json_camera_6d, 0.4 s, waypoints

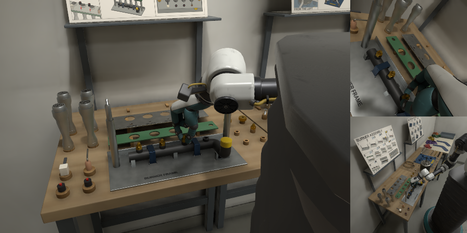R 24 54 658, 1 90 43, -68 -31 66, 2, tips 15 34 124, 16 59 125, 7 44 67, -10 40 59, -21 40 53. Base. Camera 393, -2 -90 -44
{"arm": {"position": [0.024, 0.054, 0.658], "rotation": [-0.731, 0.304, -0.612, -0.683, -0.309, 0.662], "gripper": 0.002, "thumb": [0.015, 0.034, 0.124], "index": [0.016, 0.059, 0.125], "middle": [0.007, 0.044, 0.067], "ring": [-0.010, 0.040, 0.059], "little": [-0.021, 0.040, 0.053]}, "base": [0.000, 0.000, 0.000]}

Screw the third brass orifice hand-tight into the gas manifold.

{"arm": {"position": [0.025, 0.054, 0.659], "rotation": [-0.995, 0.060, -0.082, -0.100, -0.439, 0.893], "gripper": 0.000, "thumb": [0.016, 0.044, 0.121], "index": [0.018, 0.049, 0.122], "middle": [0.007, 0.044, 0.063], "ring": [-0.010, 0.041, 0.057], "little": [-0.021, 0.040, 0.052]}, "base": [0.000, 0.000, 0.000]}
